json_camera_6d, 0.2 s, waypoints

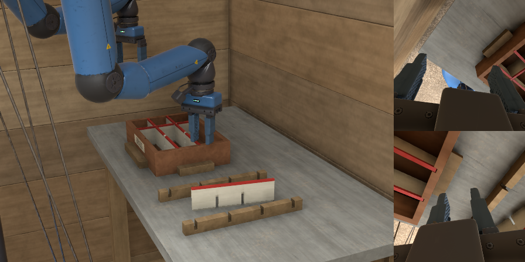R 14 17 1405, 2 94 35, 87 15 -47, 34. L -216 -219 1753, 2 94 34, 79 19 -59, 94. Base. Camera 601, -2 -94 -34
{"right": {"position": [0.014, 0.017, 1.405], "rotation": [0.489, -0.311, 0.815, 0.872, 0.153, -0.465], "gripper": 0.034}, "left": {"position": [-0.216, -0.219, 1.753], "rotation": [0.618, -0.279, 0.735, 0.786, 0.194, -0.587], "gripper": 0.094}, "base": [0.000, 0.000, 0.000]}

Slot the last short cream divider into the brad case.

{"right": {"position": [0.046, 0.049, 1.317], "rotation": [0.812, -0.215, 0.542, 0.583, 0.263, -0.769], "gripper": 0.034}, "left": {"position": [-0.216, -0.219, 1.753], "rotation": [0.618, -0.279, 0.735, 0.786, 0.195, -0.586], "gripper": 0.094}, "base": [0.000, 0.000, 0.000]}
